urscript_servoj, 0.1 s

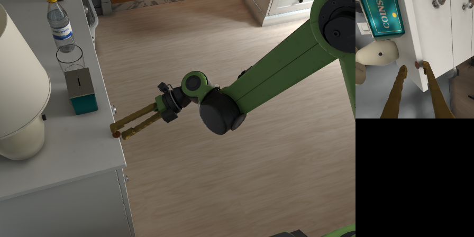R joints -25 41 157 59 68 -169, 599 477 877, 0 88 -48, 0 -48 -88, 45. Torso joints 223. Camera 58 525 1722, 52 -21 -83, -31 -95 5
servoj([-0.4285, 0.7070, 2.7332, 1.0321, 1.1862, -2.9427])
rq_move(135)
set_torso([0.223])

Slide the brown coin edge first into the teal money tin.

servoj([-0.4274, 0.7146, 2.7373, 1.0414, 1.1855, -2.9467])
rq_move(164)
